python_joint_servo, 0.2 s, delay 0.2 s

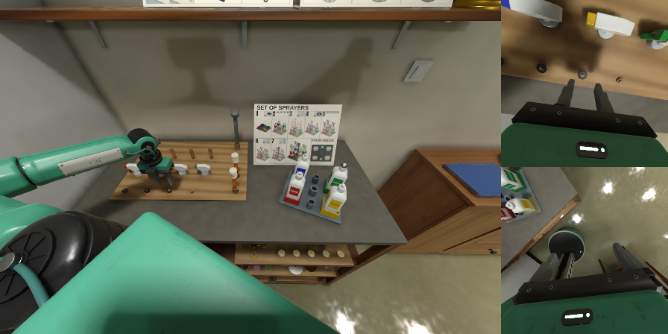R joints -9 130 25 112 131 -86 32, 451 -365 1293, 0 0 -100, 0 -100 0, 110. L joints 105 106 -118 119 -101 80 -137, 337 569 943, 0 0 -100, 47 -88 0, 40. Torso joints 697. Base. Head 29 46. Camera 123 40 1489, 61 34 -72, 49 -87 0
right.servo_j([-0.158, 2.263, 0.440, 1.948, 2.285, -1.507, 0.567])
right.gripper.move(0.110)
left.servo_j([1.827, 1.856, -2.068, 2.073, -1.758, 1.390, -2.396])
left.gripper.move(0.040)
torso.move(0.697)
base.move(0.000, 0.000, 0.000)
head.move(0.508, 0.799)

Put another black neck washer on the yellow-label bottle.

right.servo_j([-0.157, 2.263, 0.440, 1.948, 2.285, -1.508, 0.567])
left.servo_j([1.790, 1.846, -2.110, 2.048, -1.785, 1.313, -2.399])
